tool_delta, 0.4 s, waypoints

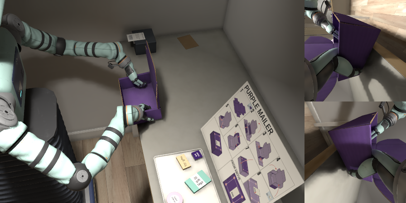R -4 1078 855, 67 75 5, -9 1 100, 10, tips 12 29 104, 18 53 104, 4 50 105. L -47 1080 1070, 64 75 20, -28 -2 96, 10, tips 12 -29 104, 17 -54 105, 3 -49 105. Base. Camera 1956, 0 75 66, 100 0 0

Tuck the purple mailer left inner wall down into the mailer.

R501498500500500500498t500502499i500500500m500499499 L501499499500500500496t500497499i500499499m500501499 B500500500
